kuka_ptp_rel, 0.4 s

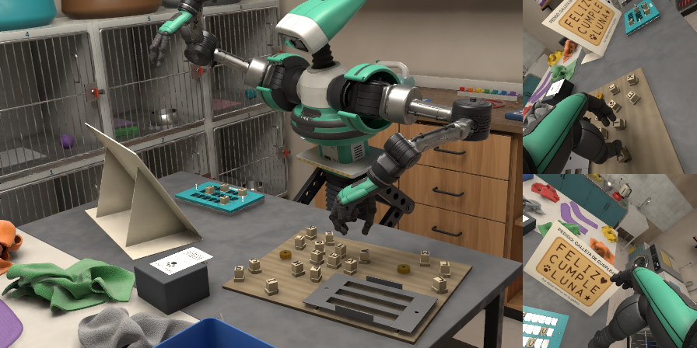R joints 127 38 -68 94 -96 107 -127, 479 -131 425, 0 0 -100, 100 0 0, 96, tips 15 -12 123, 21 106 124, 4 106 125, -13 107 122, -28 104 102. L joints 113 106 -103 97 120 -73 -65, 379 495 80, 1 -1 -100, -62 79 -1, 31, tips 15 -24 124, 24 -70 125, 6 -70 125, -10 -40 66, -21 -39 60. Torso joints 223. Base. Camera 1272 1498 667, -52 -80 -32, -83 56 -6

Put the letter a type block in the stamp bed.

R: PTP_REL {A1 -0.24, A2 0.10, A3 -0.09, A4 0.19, A5 -0.05, A6 -0.16, A7 0.07}
L: PTP_REL {A1 0.60, A2 1.06, A3 -1.40, A4 -2.83, A5 -1.10, A6 1.75, A7 0.92}
L: GRIP(31.1)
SET_torso({t1 1.4})
